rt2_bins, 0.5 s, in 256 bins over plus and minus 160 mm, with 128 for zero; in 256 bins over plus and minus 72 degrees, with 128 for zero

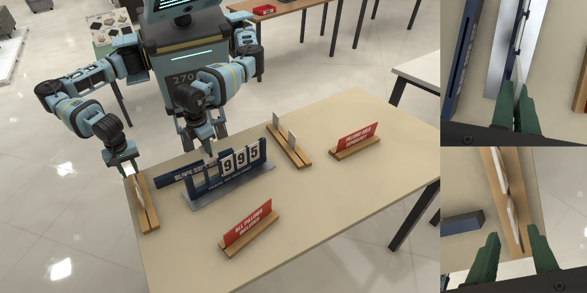R 469 -342 133, 1 -1 -100, 15 -99 1, 34. L 546 -54 215, -3 11 -99, 97 25 0, 4. Base. Camera 1206 -120 811, -73 12 -67, 27 96 -12

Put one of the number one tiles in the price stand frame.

0 128 128 128 128 128 128 176 126 129 121 127 128 128 255 128 128 128
